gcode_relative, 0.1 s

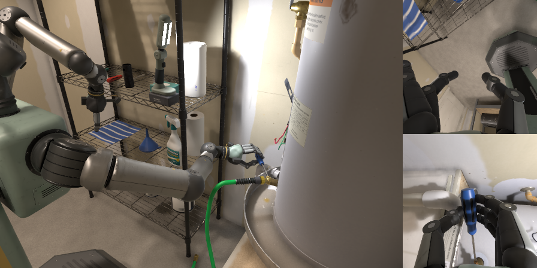R 777 -479 684, 61 -76 -22, 18 -14 97, 18, tips 0 -19 144, 23 16 146, 0 17 146, -23 18 146. L 383 107 866, 1 32 -95, -55 -79 -27, 45, tips 0 33 145, 23 -103 129, 0 -30 146, -23 -101 131. Camera -196 -815 1355, 73 49 -48, 55 -83 0

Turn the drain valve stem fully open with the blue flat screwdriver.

T1 G91 G1 X-0.2 Y-1.0 Z0.5 A3.2 B2.3 C-0.2 S3.1
T2 G91 G1 X0.0 Y-0.2 Z0.0 A0.0 B0.0 C0.0 S45.4
